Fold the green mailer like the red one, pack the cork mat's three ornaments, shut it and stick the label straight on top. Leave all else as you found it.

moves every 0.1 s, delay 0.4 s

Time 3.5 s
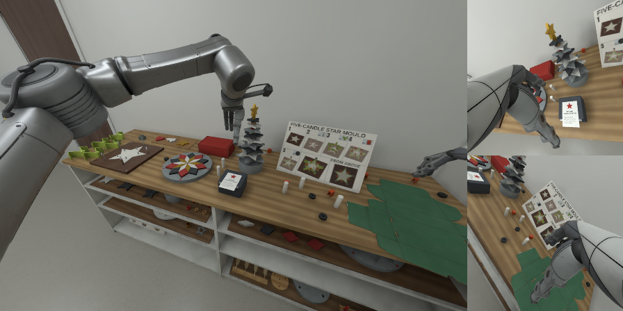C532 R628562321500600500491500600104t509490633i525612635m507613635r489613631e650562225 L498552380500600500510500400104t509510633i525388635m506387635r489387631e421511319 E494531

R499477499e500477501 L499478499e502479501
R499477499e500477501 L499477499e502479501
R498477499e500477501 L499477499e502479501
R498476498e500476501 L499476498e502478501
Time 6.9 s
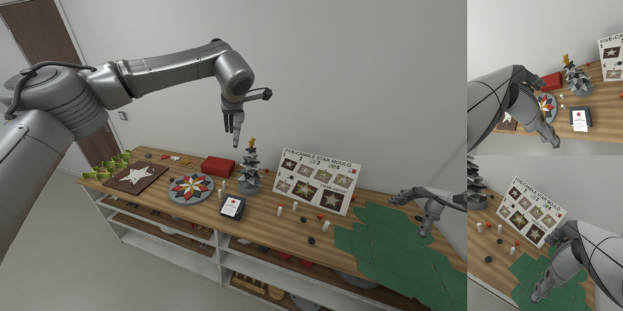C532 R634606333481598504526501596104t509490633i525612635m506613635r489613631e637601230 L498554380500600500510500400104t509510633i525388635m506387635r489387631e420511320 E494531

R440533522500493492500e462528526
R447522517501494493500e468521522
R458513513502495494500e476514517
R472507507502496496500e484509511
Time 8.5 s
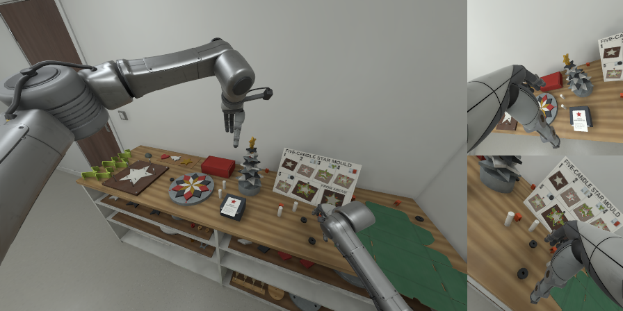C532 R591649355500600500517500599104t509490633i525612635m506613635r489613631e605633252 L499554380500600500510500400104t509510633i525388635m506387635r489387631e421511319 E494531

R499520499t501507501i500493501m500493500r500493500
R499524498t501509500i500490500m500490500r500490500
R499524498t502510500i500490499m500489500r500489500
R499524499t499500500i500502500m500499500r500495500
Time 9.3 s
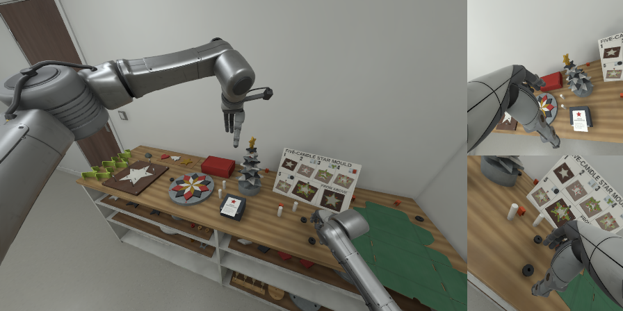C532 R590658355500600500517500599086t510500634i525601635m506602635r489602631e602635248 L499554380500600500510500400104t509510633i525388635m506387635r489387631e421511319 E494531

R499516499m500499500
R499514499t500507501i500496501m500497500
R499513498t500502500i500499500m500499500
R499513498t500499500
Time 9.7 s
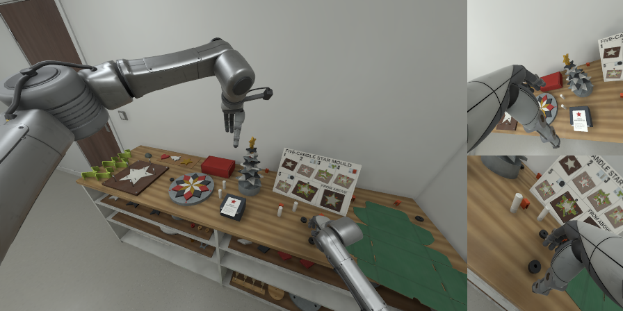C532 R590669355500600500517500599080t511503634i525600636m506598635r489599631e599637245 L499554380500600500510500400104t509510633i525388635m506387635r489387631e421511319 E494531

R499513499m500501500
R499508499
hold
hold
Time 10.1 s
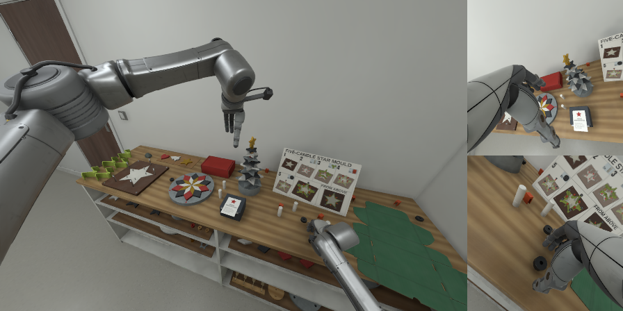C532 R590676355500600500517500599074t511507634i525597636m506597635r489599631e597638244 L499554380500600500510500400104t509510633i525388635m506387635r489387631e421511319 E494531

Rt500501500i500498500m500498500r500498500
Rt501504500i500495500m500495500r500495500
Ri500495500r500495500
Rt501504500i500495500m500495500r500495500
Rt501504500i500495500m500495500r500495500
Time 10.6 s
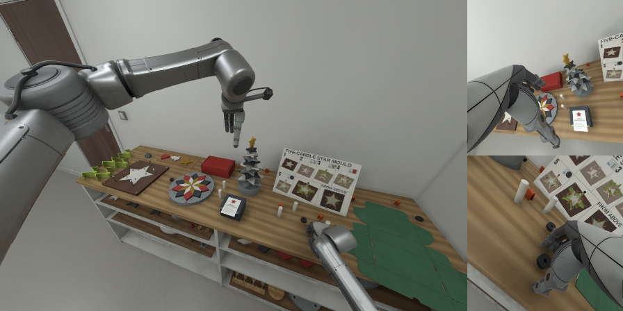C532 R590679355500600500517500599077t511504634i525598635m506597635r489599631e596639243 L499554380500600500510500400104t509510633i525388635m506387635r489387631e421511319 E494531

Rt501504500i500495500m500495500r500495500
Rt501504500i500495500m500495500r500495500
Rt501504500i500495500m500495500r500495500
Rt501504500i500495500m500495500r500495500
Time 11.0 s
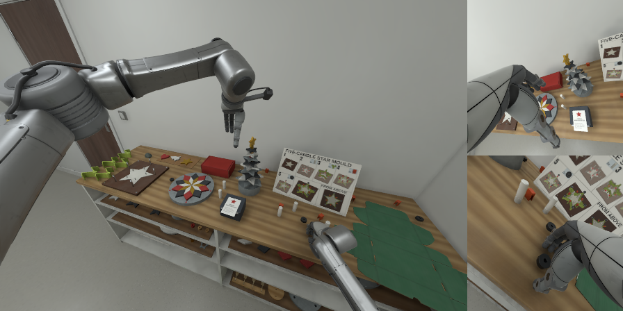C532 R590679355500600500517500599067t512508634i525592635m506591635r489592631e596639243 L499554380500600500510500400104t509510633i525388635m506387635r489387631e421511319 E494531

Rt501504500i500495500m500495500r500495500
Rt501504500i500495500m500495500r500495500
Rt501504500i500495500m500495500r500495500
Rt501504500i500495500m500495500r500495500
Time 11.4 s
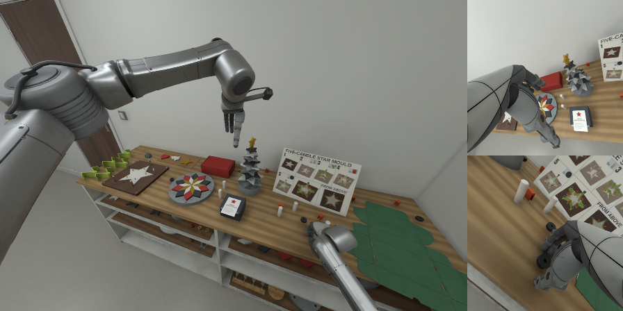C532 R590679355500600500517500599055t512513634i525585635m506585635r489586631e596639243 L499554380500600500510500400104t509510633i525388635m506387635r489387631e421511319 E494531

Rt501504500i500495500m500495500r500495500
Rt501504500i500495500m500495500r500495500
Rt501504500i500495500m500495500r500495500
Rt501504500i500495500m500495500r500495500
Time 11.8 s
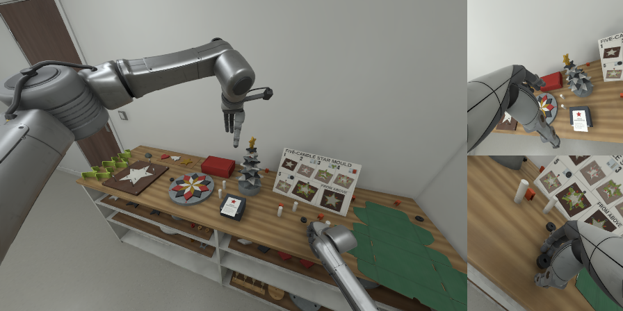C532 R590679355500600500517500599044t513518634i525579635m506578635r489580631e596639243 L499554380500600500510500400104t509510633i525388635m506387635r489387631e421511319 E494531

Rt501504500i500495500m500495500r500495500
Rt501504500i500495500m500495500r500495500
Rt501504500i500495500m500495500r500495500
Rt500499500i500495500m500499500r500495500
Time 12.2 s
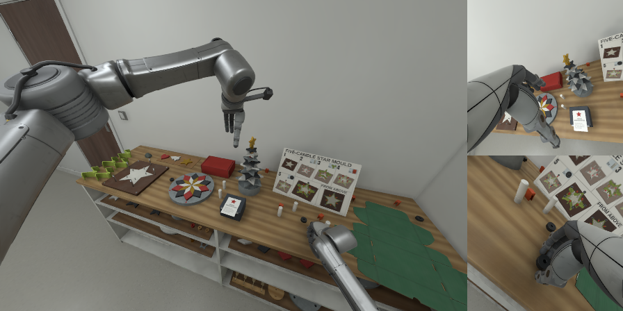C532 R590679355500600500517500599033t514523634i525573635m506572635r489573631e596639243 L499554380500600500510500400104t509510633i525388635m506387635r489387631e421511319 E494531

Ri500495500m500500499r500495500
Rt501506499i500498499m500497499r500495500
Rt501513498i499498499m500496499
Rt501511498i500499499m500497499
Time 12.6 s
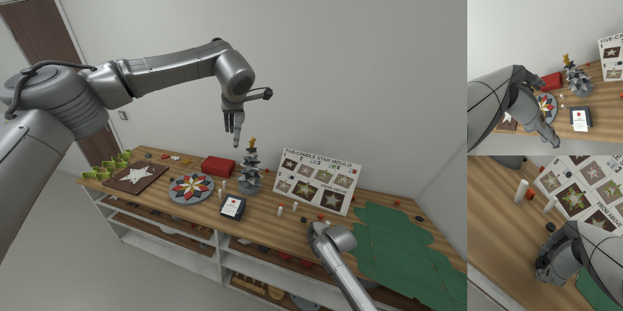C532 R590679355500600500517500599026t514526634i525567636m506568636r489567631e596639243 L499554380500600500510500400104t509510633i525388635m506387635r489387631e421511319 E494531

Rt501510499i499497499m500496499
Rt501509498i499495498
Rt501509498m500495498
Rt501509498
